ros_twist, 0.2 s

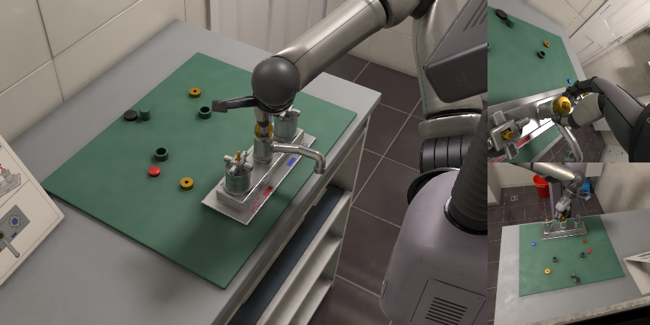R 398 -196 120, 0 0 -100, 33 -95 0, 33, tips 12 16 104, 20 61 105, 5 61 105, -8 36 47. Camera 148 544 815, 26 -66 -71, -93 -37 1

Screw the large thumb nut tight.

twist: {linear: {x: 0.002, y: 0.000, z: 0.002}, angular: {x: 0.01, y: 0.01, z: 1.93}}
gripper: {position: 0.043}
thumb: {thumb_x: 0.001, thumb_y: -0.018, thumb_z: 0.000}
index: {index_x: 0.000, index_y: 0.018, index_z: 0.000}
middle: {middle_x: 0.000, middle_y: 0.023, middle_z: 0.000}
ring: {ring_x: 0.000, ring_y: -0.001, ring_z: 0.014}
